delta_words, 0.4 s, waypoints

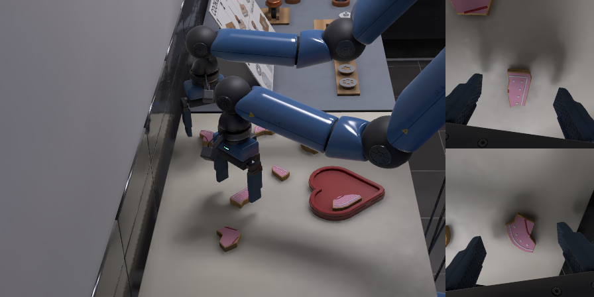R -89 966 1527, 1 100 -1, -96 0 -29, 94. L -23 966 1282, 0 100 -1, -66 1 75, 94. Base. Camera 1014, -3 56 83, 100 6 0

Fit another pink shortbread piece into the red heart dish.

R left 1 down 2 tipaway 1 L near 1 tipaway 0 B500500500
